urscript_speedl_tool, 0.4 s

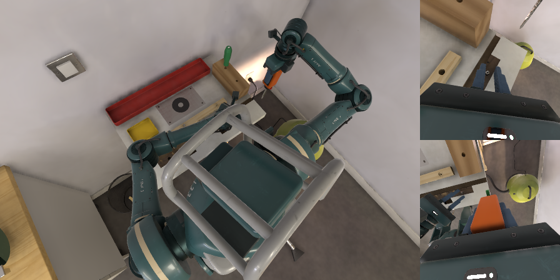R 271 684 532, 0 100 0, 81 0 59, 42. L 159 846 465, 39 73 56, 82 0 -58, 20. Base. Camera 884, 4 93 36, 100 -4 0

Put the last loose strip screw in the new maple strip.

speedl(in_tool([0.000, 0.000, 0.000, 0.00, 0.00, 0.00]), a=5) # right
rq_move(181) # right
speedl(in_tool([-0.029, -0.006, 0.034, 0.00, 0.00, 0.00]), a=5) # left
rq_move(209) # left
set_base([0.000, 0.000, 0.000])
